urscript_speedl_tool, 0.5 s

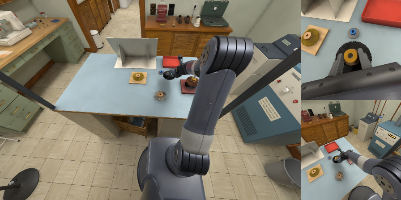R 155 545 628, -36 71 60, 86 1 51, 38. Base. Head 4 56. Camera 1492, 0 83 56, 100 0 0

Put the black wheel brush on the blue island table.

speedl(in_tool([-0.080, -0.021, 0.114, 0.03, 0.00, -0.01]), a=5)
rq_move(190)
set_base([0.000, 0.000, 0.000])
set_head([0.00, 0.00])
